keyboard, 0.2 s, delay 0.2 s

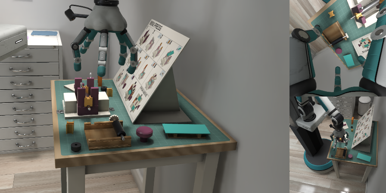R -87 212 773, 1 100 -1, 94 -1 35, 123, tips 0 -69 147, 113 -37 129, 41 56 147, -41 56 147, -113 -37 129. Base. Camera 411, 3 35 94, 100 -7 0

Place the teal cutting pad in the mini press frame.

> d10 r6 s9 i1 e14
